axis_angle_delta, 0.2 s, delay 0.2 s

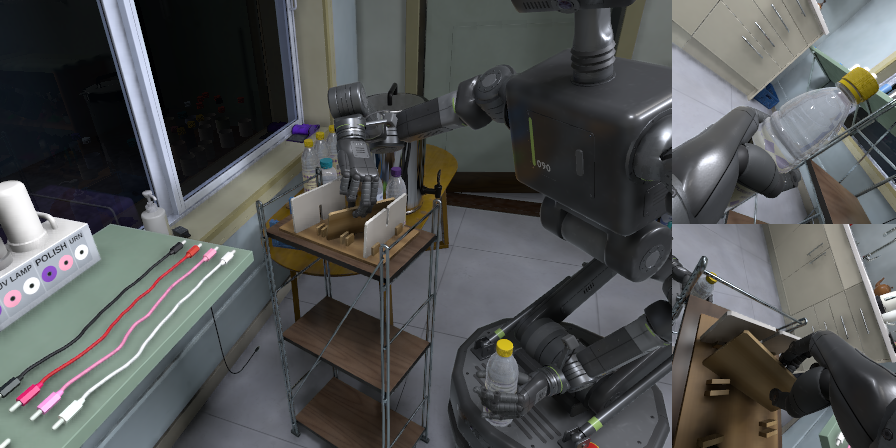R 465 -194 802, 26 0 -96, 1 100 0, 23, tips 15 28 124, 23 65 125, 7 66 125, -10 41 66, -22 39 59. L 292 47 433, 74 -67 -1, -67 -74 -3, 27, tips 16 -21 124, 24 -75 128, 4 -51 115, -12 -51 117, -28 -91 108. Base. Camera 820 601 1278, -31 -80 -51, -92 39 -6

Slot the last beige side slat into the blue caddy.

right position: -0.8 -1.7 0.1; rotation: -0.08 0.96 0.27 0.1; gripper: 2.2; thumb: 0.0 0.0 0.0; index: 0.0 0.0 0.0; ring: 0.0 0.0 0.0; little: 0.0 0.0 0.0
left position: 0.0 0.0 0.0; rotation: 0.60 0.80 0.02 0.4; gripper: 1.2; thumb: 0.1 -0.9 -0.1; index: 0.0 0.2 0.0; middle: 0.0 0.3 -0.2; ring: 0.0 0.3 -0.1; little: 0.0 -0.1 0.0
base: 0.0 0.0 0.0
